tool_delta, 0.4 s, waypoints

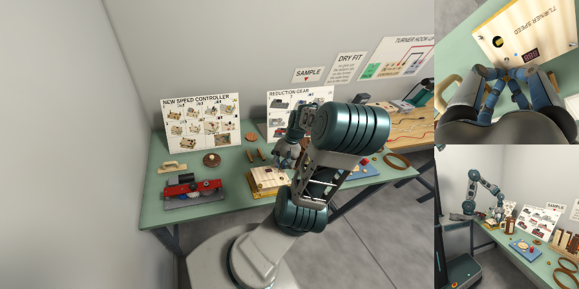R 306 620 477, 0 100 0, -43 0 90, 15, tips 0 -17 157, 17 0 157, 0 17 157, -16 0 157. Base. Camera 699, 0 71 70, 100 0 0

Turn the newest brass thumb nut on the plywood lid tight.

R500500500500500604485t500506497i488500495m500490495r511500495 B500500500
